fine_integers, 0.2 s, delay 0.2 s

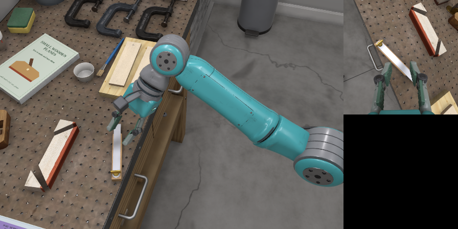R 896 573 70, -2 59 -80, 90 36 25, 40. Camera 429 681 781, 52 -27 -81, -47 -88 0
89588,57254,7011,-14218,-22879,-7371,3998

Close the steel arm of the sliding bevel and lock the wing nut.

85648,60130,6888,-10895,-27573,-4046,4000
